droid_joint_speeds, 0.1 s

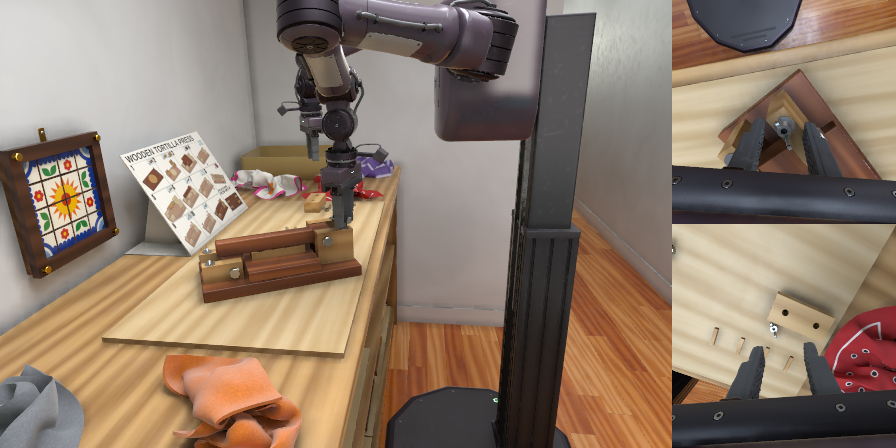R joints 120 53 -133 97 -69 15 -78, 496 -333 1009, 0 0 -100, 47 -88 0, 38. L joints 103 34 -118 128 -67 -3 -15, 335 113 953, 0 0 -100, 27 96 0, 38. Torso joints 797. Base. Camera 176 1091 1279, 17 -93 -32, -99 -16 -4

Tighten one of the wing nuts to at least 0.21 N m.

[0.00, 0.00, 0.00, 0.00, 0.00, 0.00, 0.00, 0.65, -0.18, 0.03, 0.22, -0.01, -0.22, -0.05, 2.04, 0.66, 0.001, 0.000, 0.000, 0.00]
